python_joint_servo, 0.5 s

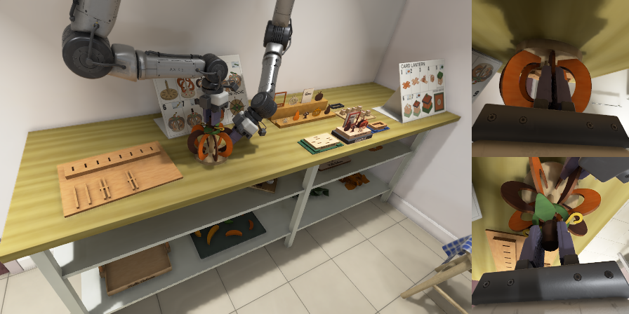R joints -20 26 -72 114 -11 -84 150, 9 -61 153, -1 0 -100, 97 25 0, 22. L joints -22 18 -48 88 45 -51 -91, 39 7 63, -28 -61 -74, 91 -42 0, 4. Torso joints 664. Base. Camera 612 -541 555, -57 58 -59, 67 74 7
right.servo_j([-0.349, 0.453, -1.252, 1.998, -0.193, -1.468, 2.621])
right.gripper.move(0.022)
left.servo_j([-0.375, 0.315, -0.835, 1.542, 0.780, -0.883, -1.597])
left.gripper.move(0.004)
torso.move(0.664)
base.move(0.000, 0.000, 0.000)

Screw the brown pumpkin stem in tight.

right.servo_j([-0.347, 0.454, -1.255, 1.998, -0.198, -1.466, 2.617])
right.gripper.move(0.035)
left.servo_j([-0.375, 0.314, -0.835, 1.541, 0.781, -0.883, -1.598])
left.gripper.move(0.001)
